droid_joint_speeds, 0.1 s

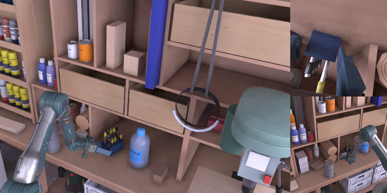R joints -59 47 116 42 -44 -14, 460 499 40, 76 37 -54, -44 90 0, 90. Torso joints 247. Camera 184 -864 1204, 32 81 -49, 94 -33 8

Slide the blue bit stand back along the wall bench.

[0.01, 0.00, -0.04, 0.01, 0.03, -0.03, 0.00, 0.000]
